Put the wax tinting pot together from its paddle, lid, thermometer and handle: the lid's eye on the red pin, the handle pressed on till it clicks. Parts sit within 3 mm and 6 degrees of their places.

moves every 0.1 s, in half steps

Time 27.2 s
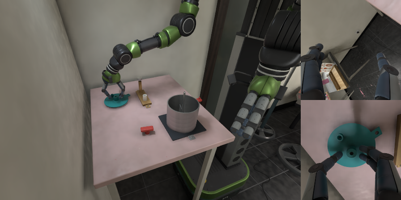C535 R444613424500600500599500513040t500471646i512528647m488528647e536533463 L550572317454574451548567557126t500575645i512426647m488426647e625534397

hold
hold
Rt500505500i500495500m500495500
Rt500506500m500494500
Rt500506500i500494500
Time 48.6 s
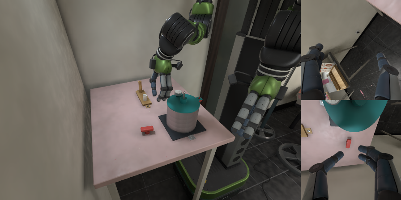C535 R500580372487596474541481411035t500473645i512526646m488526647e553533448 L550572317454574451548567557126t500575645i512426647m488426647e625534397

R480514491449588492500
R483514493452590486500
R485512494457590480500
R488512493463592476500
R490512494469592472500
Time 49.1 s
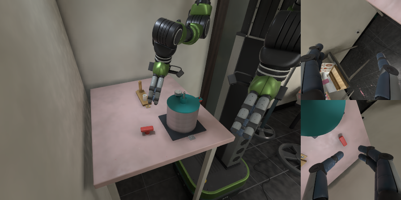C535 R496583370475587458482453414035t500473645i512526646m488526647e552535452 L550572317454574451548567557126t500575645i512426647m488426647e624534397

R490512494475594468500
R490512494480594465500
R490510494486594462500
R490512494494592458500
R488512493501590455500
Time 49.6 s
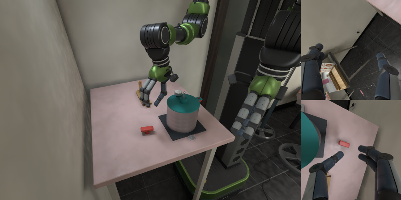C535 R494586368471589466426456449035t500473645i512526646m488526647e547533450 L550572317454574451548567557126t500575645i512426647m488426647e625534397

R487512490511588453500
R487514490521584450500
R487516490532576449500
R487516490539566447500
R488516493532570455500
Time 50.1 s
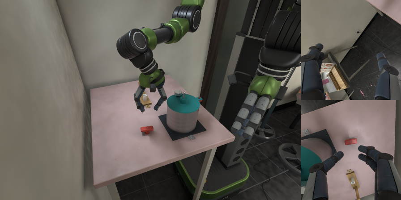C535 R491590366492599494401491492035t500473645i512526646m488526647e534524437 L550572317454574451548567557126t500575645i512426647m488426647e625534397

R490516494519580471500
R493520497508592486500
R494522498502598496500
R496524498498600499500
R496526498498602499500
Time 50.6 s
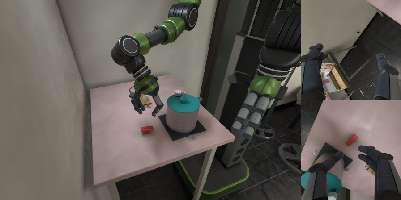C535 R490594365500600502414499551035t500473645i512526646m488526647e531522436 L550572317454574451548567557126t500575645i512426647m488426647e625534397

R494530498498602499500
R494532498497602501500
R494536498497600501500
R498538499497594501500
R500534500497576501500
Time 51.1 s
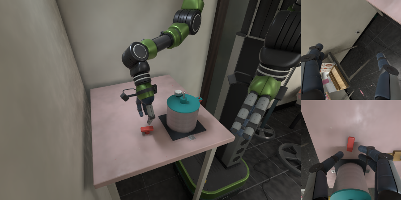C535 R489601364501600501464499593035t500473645i512526646m488526647e537528444 L550572317454574451548567557126t500575645i512426647m488426647e625534397

R502528501497556501500
R500516500498534504500
R502510501499518502500
hold
hold
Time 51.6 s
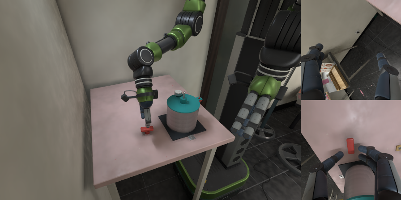C535 R489604364500600500483500599035t500473645i512526646m488526647e540530446 L550572317454574451548567557126t500575645i512426647m488426647e625534397

R501498503
hold
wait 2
R501512503
R500526500
R500542500
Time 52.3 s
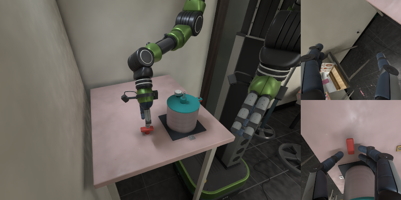C535 R489605364500600500483500599035t500473645i512526646m488526647e540530446 L550572317454574451548567557126t500575645i512426647m488426647e625534397

R500550500
R501552503
R501544503
R501528503
hold
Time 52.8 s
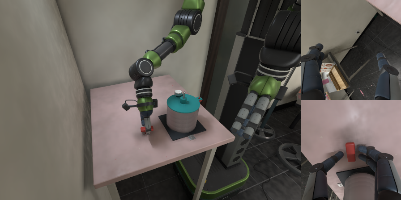C535 R488614364501600501483500599035t500473645i512526646m488526647e537528443 L550572317454574451548567557126t500575645i512426647m488426647e625534397

hold
Rt500503500i500497500m500496500
Rt500511500i500489500m500488500
Ri500489500m500488500
Rm500493500
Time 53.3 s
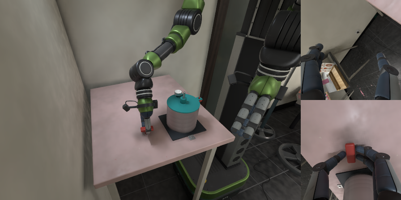C535 R488615364500600500483500599020t500481645i512518647m488518647e537528443 L550572317454574451548567557126t500575645i512426647m488426647e625534397

Rt500508497i500494498m500493497
Rt500520490i500485494m500484493
Rt500530482i500477489m500476488
Rt500529483i500476489m500475488
Rt500529484i500474488m500473487
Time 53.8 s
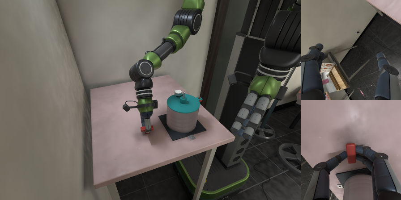C535 R488615364500600500483500599015t500485643i512517646m488517646e537528443 L550572317454574451548567557126t500575645i512426647m488426647e625534397

hold
Rt500528485
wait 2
R502488501
R502476501
R502458501
R503440503
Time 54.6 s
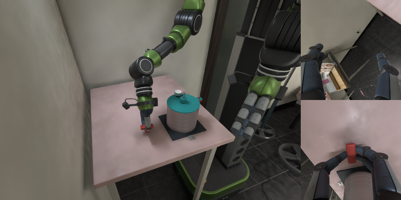C535 R488611364500600500483500599015t500485643i512517646m488517646e538528444 L550572317454574451548567557126t500575645i512426647m488426647e625534397

R509416504
R520396509502502501500
R538386514504502502500
R554384521506504500500
R575392527
